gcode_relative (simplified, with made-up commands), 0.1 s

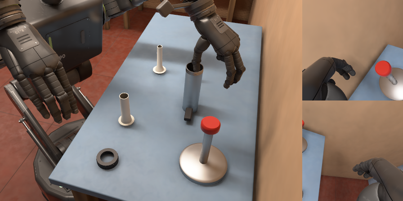R 469 -230 304, 0 0 -100, 100 0 0, 96, tips 15 -12 123, 21 106 124, 4 106 125, -13 107 122, -28 104 102. L 607 100 243, 0 -1 -100, -100 -8 0, 72, tips 16 -3 124, 24 -90 125, 6 -90 125, -10 -40 66, -22 -39 60. Base. Camera 885 -382 663, -52 51 -68, 71 71 -1

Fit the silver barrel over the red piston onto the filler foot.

T2 G91 G1 X-17.0 Y12.3 Z-3.8 A-0.1 B-0.1 C0.8 S71.9
